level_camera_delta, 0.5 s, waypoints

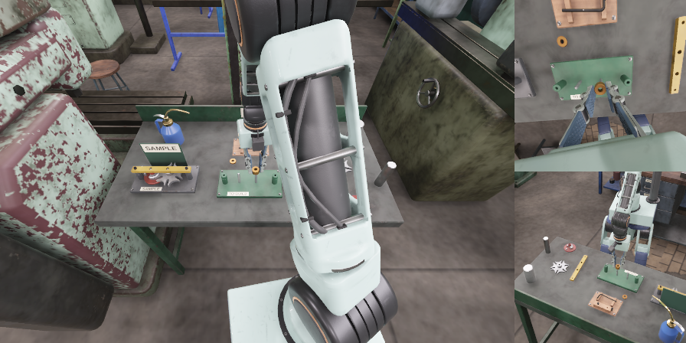R -5 575 478, 0 100 1, 98 0 18, 24. Base. Camera 677, 0 78 62, 100 0 0

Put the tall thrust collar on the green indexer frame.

R502505501499500500490 B500500500
